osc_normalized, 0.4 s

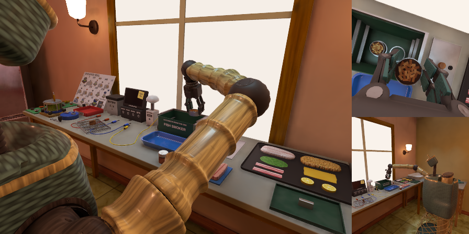R 935 61 1031, 34 -1 -94, -2 -100 0, 59. Camera -52 -444 1335, 80 51 -31, 55 -84 3

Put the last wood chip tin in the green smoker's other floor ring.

[0.181, 0.275, -0.073, 0.000, 0.000, 0.000, -0.01]
